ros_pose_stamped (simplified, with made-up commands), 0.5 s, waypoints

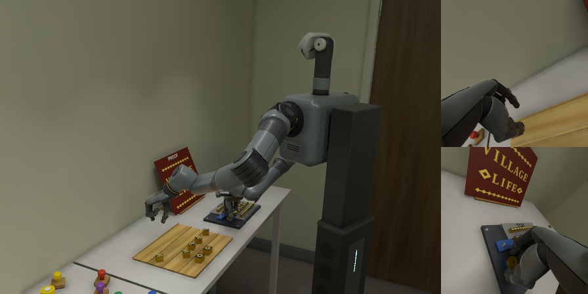R 364 161 840, 2 -2 -100, 87 -50 2, 28, tips 17 25 123, 26 69 125, 6 69 125, -13 40 67. L 366 530 934, 3 1 -100, -79 -61 -3, 16, tips 16 -24 123, 25 -68 125, 6 -44 75, -13 -40 66. Base. Camera -853 1256 1613, 73 -62 -27, -64 -77 2
right_pose: {position: {x: 0.3639, y: 0.1614, z: 0.8395}, orientation: {x: 0.866, y: 0.499, z: 0.002, w: 0.013}}
right_gripper: {position: 0.0279}
right_thumb: {thumb_x: 0.0169, thumb_y: 0.0247, thumb_z: 0.1232}
right_index: {index_x: 0.0255, index_y: 0.0691, index_z: 0.1248}
right_middle: {middle_x: 0.0056, middle_y: 0.0691, middle_z: 0.1248}
right_ring: {ring_x: -0.0131, ring_y: 0.0401, ring_z: 0.0666}
left_pose: {position: {x: 0.3658, y: 0.5305, z: 0.9337}, orientation: {x: -0.897, y: 0.442, z: -0.012, w: 0.013}}
left_gripper: {position: 0.0159}
left_thumb: {thumb_x: 0.0164, thumb_y: -0.0237, thumb_z: 0.1233}
left_index: {index_x: 0.0255, index_y: -0.0685, index_z: 0.1249}
left_middle: {middle_x: 0.0056, middle_y: -0.0437, middle_z: 0.0747}
left_ring: {ring_x: -0.0131, ring_y: -0.0402, ring_z: 0.0665}
base: {forward: 0.0000, left: 0.0000, turn_left: 0.000}

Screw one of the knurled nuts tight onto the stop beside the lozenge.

right_pose: {position: {x: 0.3640, y: 0.1612, z: 0.8400}, orientation: {x: 0.551, y: 0.834, z: 0.006, w: 0.005}}
right_gripper: {position: 0.0281}
right_thumb: {thumb_x: 0.0171, thumb_y: 0.0247, thumb_z: 0.1233}
right_index: {index_x: 0.0253, index_y: 0.0694, index_z: 0.1248}
right_middle: {middle_x: 0.0056, middle_y: 0.0685, middle_z: 0.1248}
right_ring: {ring_x: -0.0131, ring_y: 0.0399, ring_z: 0.0666}
left_pose: {position: {x: 0.3658, y: 0.5304, z: 0.9337}, orientation: {x: -0.897, y: 0.442, z: -0.012, w: 0.014}}
left_gripper: {position: 0.0160}
left_thumb: {thumb_x: 0.0164, thumb_y: -0.0238, thumb_z: 0.1233}
left_index: {index_x: 0.0253, index_y: -0.0686, index_z: 0.1249}
left_middle: {middle_x: 0.0056, middle_y: -0.0436, middle_z: 0.0743}
left_ring: {ring_x: -0.0132, ring_y: -0.0405, ring_z: 0.0663}
base: {forward: 0.0001, left: 0.0000, turn_left: 0.000}
